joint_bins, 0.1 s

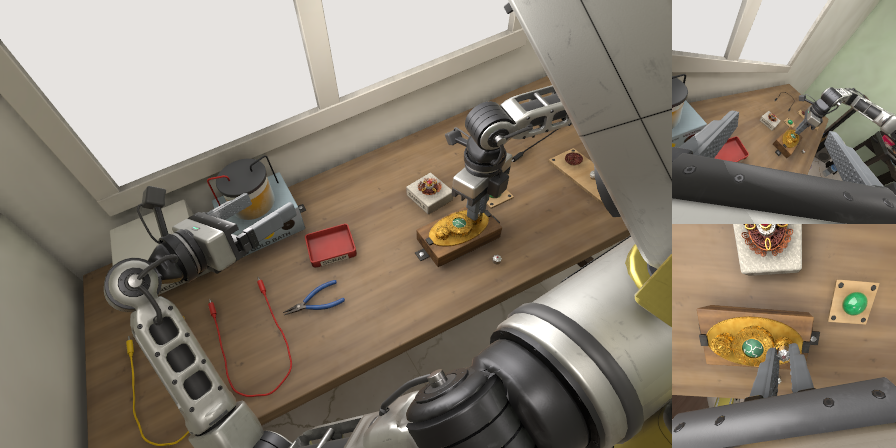R joints 78 37 -87 111 -101 89 61, 395 -117 69, 0 0 -100, 21 -98 0, 15. L joints 28 43 11 98 -67 87 -27, 457 262 288, 30 -93 -21, -87 -36 34, 110. Torso joints 386. Base. Camera 4 308 737, 61 -20 -77, -49 -86 -16

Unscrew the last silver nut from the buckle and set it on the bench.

129 128 126 128 129 127 84 0 128 128 128 128 128 128 128 255 128 128 128 128
